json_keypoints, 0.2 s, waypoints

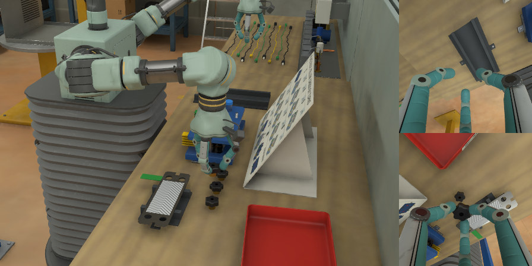R 511 -497 138, 0 1 -100, -94 -35 0, 28, tips 0 -28 147, 14 7 145, -20 9 146. L 492 264 238, 0 0 -100, 0 -100 0, 44, tips 0 30 147, 26 -15 146, -26 -15 146. Base. Camera 684 -1395 692, -19 87 -46, 97 22 1
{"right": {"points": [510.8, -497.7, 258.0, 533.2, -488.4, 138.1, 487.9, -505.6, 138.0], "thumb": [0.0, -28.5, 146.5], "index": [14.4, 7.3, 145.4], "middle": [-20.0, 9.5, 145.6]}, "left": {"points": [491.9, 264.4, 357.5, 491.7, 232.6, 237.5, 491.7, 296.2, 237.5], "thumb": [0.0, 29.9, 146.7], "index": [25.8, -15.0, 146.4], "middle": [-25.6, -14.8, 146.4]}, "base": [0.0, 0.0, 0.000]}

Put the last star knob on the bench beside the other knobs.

{"right": {"points": [509.9, -537.2, 172.9, 527.2, -537.6, 53.0, 493.4, -537.8, 52.9], "thumb": [0.0, -14.5, 141.6], "index": [9.4, 0.3, 142.4], "middle": [-12.0, 0.5, 141.6]}, "left": {"points": [492.0, 264.3, 357.5, 491.8, 232.2, 237.5, 491.8, 296.3, 237.5], "thumb": [0.0, 30.1, 146.7], "index": [26.2, -15.1, 146.5], "middle": [-25.5, -15.3, 146.5]}, "base": [-0.1, 0.0, 0.000]}
